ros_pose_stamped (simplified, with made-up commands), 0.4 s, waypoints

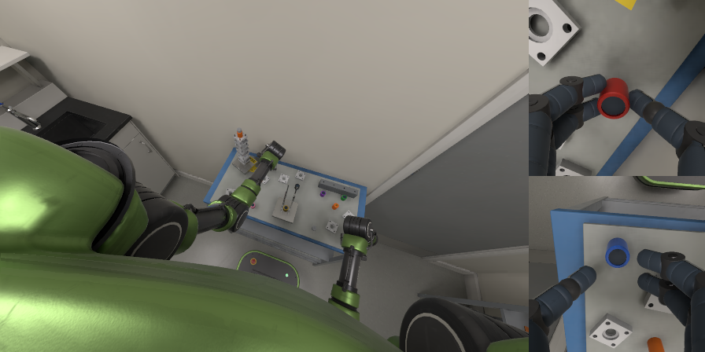R 349 -296 75, -1 0 -100, -17 99 0, 35, tips 0 -27 145, 12 26 146, -12 25 147. L 632 173 51, 0 0 -100, 92 39 0, 17, tips 0 17 144, 12 -17 146, -12 -17 146. Base. Camera 96 23 910, 46 17 -87, 34 -94 0
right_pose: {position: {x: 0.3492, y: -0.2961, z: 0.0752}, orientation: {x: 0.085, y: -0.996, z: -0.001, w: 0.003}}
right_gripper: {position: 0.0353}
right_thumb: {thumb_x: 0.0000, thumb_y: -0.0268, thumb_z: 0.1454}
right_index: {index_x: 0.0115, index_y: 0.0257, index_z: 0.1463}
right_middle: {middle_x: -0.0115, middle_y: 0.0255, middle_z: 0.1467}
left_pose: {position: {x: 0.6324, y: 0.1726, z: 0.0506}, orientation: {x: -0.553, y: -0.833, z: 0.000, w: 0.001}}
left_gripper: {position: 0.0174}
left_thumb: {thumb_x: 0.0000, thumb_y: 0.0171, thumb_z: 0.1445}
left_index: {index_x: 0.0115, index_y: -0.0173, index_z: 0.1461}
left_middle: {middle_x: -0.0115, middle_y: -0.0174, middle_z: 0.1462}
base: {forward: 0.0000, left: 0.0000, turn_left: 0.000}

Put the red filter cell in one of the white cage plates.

right_pose: {position: {x: 0.3491, y: -0.2962, z: 0.0752}, orientation: {x: 0.085, y: -0.996, z: -0.002, w: 0.002}}
right_gripper: {position: 0.0354}
right_thumb: {thumb_x: 0.0000, thumb_y: -0.0271, thumb_z: 0.1453}
right_middle: {middle_x: -0.0115, middle_y: 0.0256, middle_z: 0.1467}
left_pose: {position: {x: 0.5961, y: 0.0966, z: 0.0673}, orientation: {x: -0.703, y: -0.711, z: -0.001, w: 0.002}}
left_gripper: {position: 0.0023}
left_thumb: {thumb_x: 0.0000, thumb_y: 0.0110, thumb_z: 0.1424}
left_index: {index_x: 0.0115, index_y: -0.0123, index_z: 0.1446}
left_middle: {middle_x: -0.0115, middle_y: -0.0124, middle_z: 0.1446}
